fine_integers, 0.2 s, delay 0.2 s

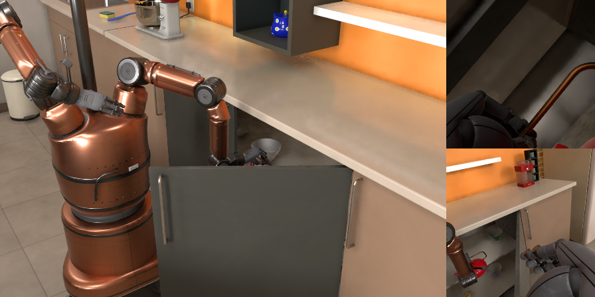R 393 -87 1101, -51 64 -57, 83 55 -12, 81, tips 13 -10 103, 18 89 104, 3 90 105, -11 90 102. L 359 566 670, 8 75 -66, -6 -66 -75, 0, tips 12 -36 104, 17 -41 104, 3 -39 103, -11 -38 102. Camera 1790 -591 1685, -74 49 -46, 56 83 -2
39329,-8659,110091,-11072,-19166,-4242,8060,1251,-1034,10329,1776,8898,10428,330,8962,10528,-1056,8989,10218,35894,56557,66964,-22909,1156,-642,0,1168,-3583,10352,1724,-4126,10418,295,-3925,10343,-1076,-3810,10195

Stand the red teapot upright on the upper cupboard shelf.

39295,-8693,110099,-11065,-19167,-4244,8060,1251,-1032,10330,1776,8896,10428,329,8961,10529,-1056,8987,10219,35916,66312,65252,-22693,1228,-655,0,1448,-5268,9618,1658,-3269,10009,347,-3658,10185,-1058,-3840,10262
